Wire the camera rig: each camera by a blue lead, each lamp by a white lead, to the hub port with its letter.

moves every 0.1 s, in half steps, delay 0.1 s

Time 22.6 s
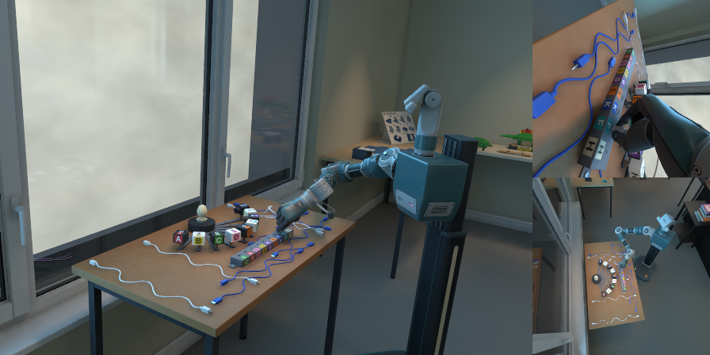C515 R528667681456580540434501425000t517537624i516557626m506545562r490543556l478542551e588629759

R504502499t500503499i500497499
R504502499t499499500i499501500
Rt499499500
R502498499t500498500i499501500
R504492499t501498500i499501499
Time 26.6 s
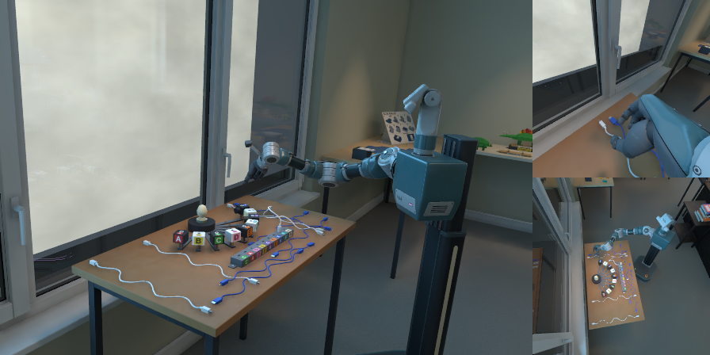C515 R488642753449586505510500600013t515527624i515567625m507543574r490540566l479539559e583629755

R491552521508546521500
R489560515507542519500e476526460
R489562511507536514500
R492556507506524511500
R495548504504512505500
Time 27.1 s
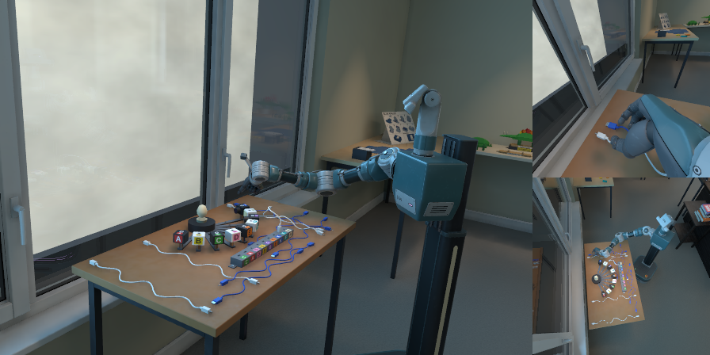C515 R484656760442575531547500588013t515527624i515567625m507543574r490540566l479539559e578637745

R498530501
hold
R502498499
hold
R498498501
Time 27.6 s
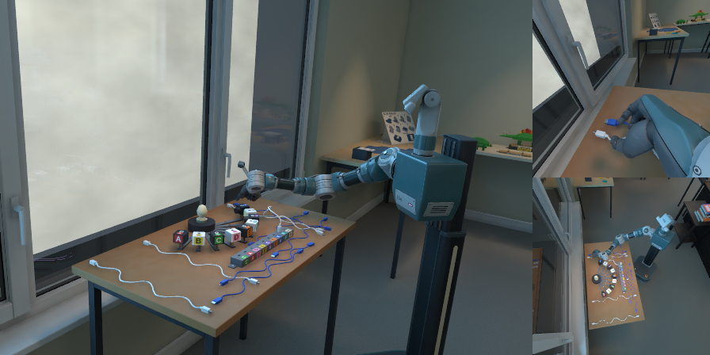C515 R483663760442573535552500586013t515527624i515567625m507543574r490540566l479539559e577639742

R483508511502500499500
R465520520504500499500
R460530524505498496500
R463532522506498498500
R478530515504500499500
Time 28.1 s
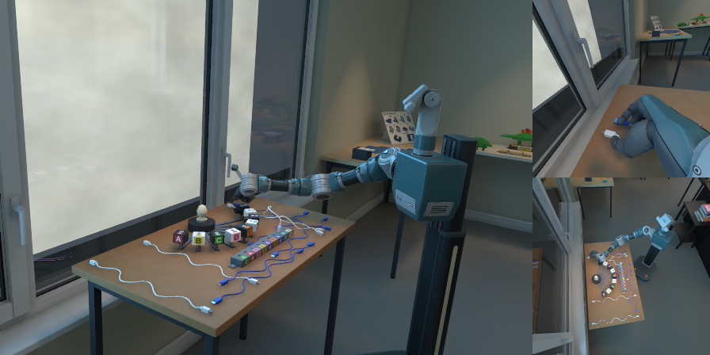C515 R476668765443573537551496586013t515527624i515567625m507543574r490540566l479539559e573638737

R489524506502500499500
R498518501
R502516499
R502514499
R502510499
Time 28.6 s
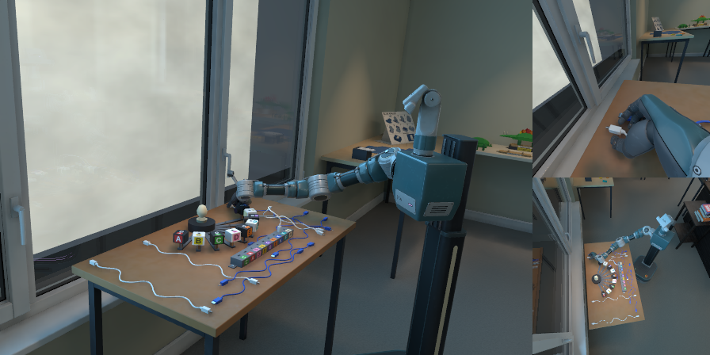C515 R473674767443573538551495586013t516527624i515567625m507543574r490540566l479539559e570638732

hold
R503506501t497498501
hold
Rt496497501
Rt496500500i500497500
Rt497504500i500495500
R503504503i500495500
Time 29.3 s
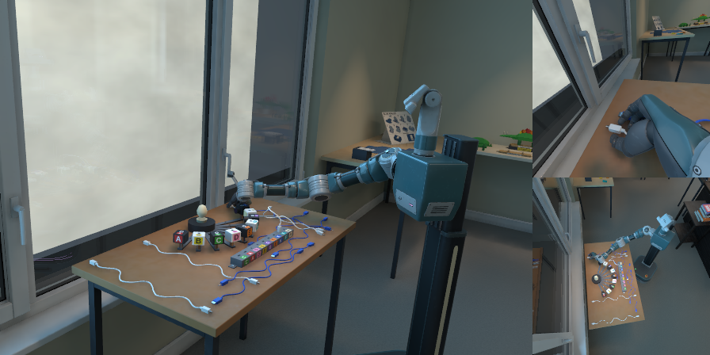C515 R473675766443573537551496586011t518529624i515566626m507543574r490540566l479539559e570638732

R506504504i500495500
Rt497504500i501495500
R506504504t497504500i501494500
Rt497505500i501494500
R505504502t496503500
